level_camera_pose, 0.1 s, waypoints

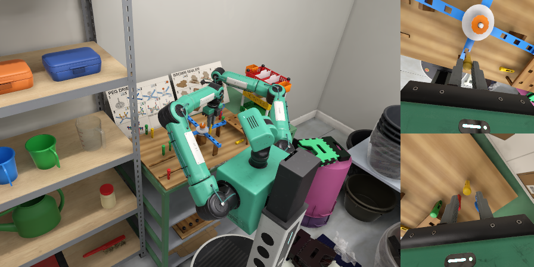R 171 1045 1740, 0 100 0, -5 0 100, 34. L 128 969 1395, 0 100 2, 69 -1 72, 17. Base. Camera 1166, 4 60 80, 100 -7 0
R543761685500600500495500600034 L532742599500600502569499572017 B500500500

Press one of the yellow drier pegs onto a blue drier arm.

L532745598500600502569499572000
